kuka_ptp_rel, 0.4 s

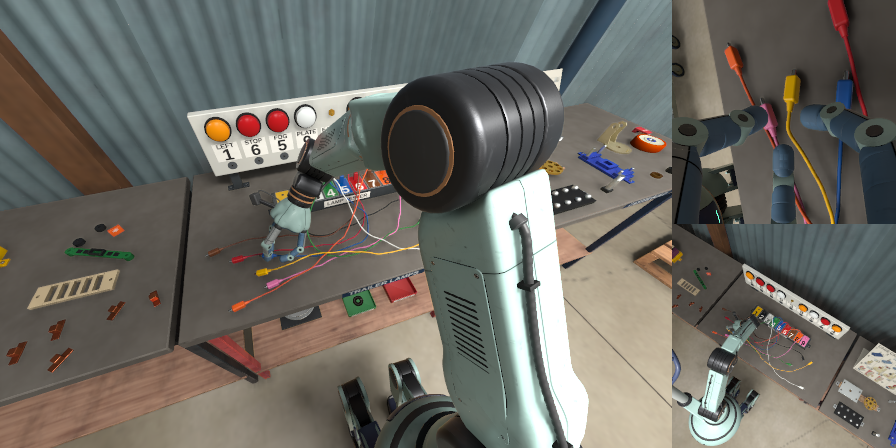R joints -10 22 98 39 66 39, 413 228 68, -25 56 -79, 55 -58 -60, 30, tips 0 -23 146, 20 11 147, -20 11 146. Torso joints 160. Base. Head -18 50. Camera 54 186 567, 61 -20 -76, -31 -95 0

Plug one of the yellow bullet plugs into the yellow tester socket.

PTP_REL {A1 3.10, A2 -1.54, A3 6.91, A4 9.68, A5 -4.92, A6 8.60}
GRIP(29.8)
